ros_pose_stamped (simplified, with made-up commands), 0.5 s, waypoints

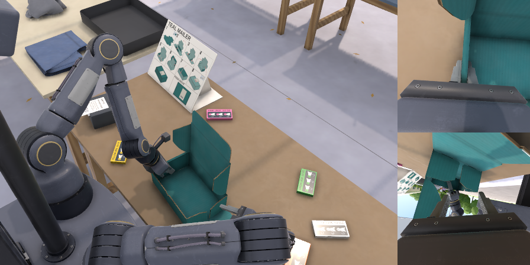R 389 -192 104, -14 89 -44, -89 -30 -33, 65. L 424 112 29, 52 -4 -86, -11 -99 -2, 9. Base. Camera -48 -623 1098, 45 54 -71, 77 -64 0
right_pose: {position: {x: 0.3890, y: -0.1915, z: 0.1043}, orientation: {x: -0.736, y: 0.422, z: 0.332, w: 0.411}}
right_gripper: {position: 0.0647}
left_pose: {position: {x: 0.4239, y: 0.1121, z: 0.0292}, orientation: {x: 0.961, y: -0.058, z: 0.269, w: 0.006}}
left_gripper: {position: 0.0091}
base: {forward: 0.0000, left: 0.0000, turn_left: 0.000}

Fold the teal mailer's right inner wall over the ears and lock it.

right_pose: {position: {x: 0.3873, y: -0.2322, z: 0.0899}, orientation: {x: -0.921, y: 0.238, z: 0.164, w: 0.262}}
right_gripper: {position: 0.0716}
left_pose: {position: {x: 0.4233, y: 0.1137, z: 0.0237}, orientation: {x: 0.962, y: -0.058, z: 0.267, w: -0.003}}
left_gripper: {position: 0.0064}
base: {forward: 0.0001, left: 0.0000, turn_left: 0.000}
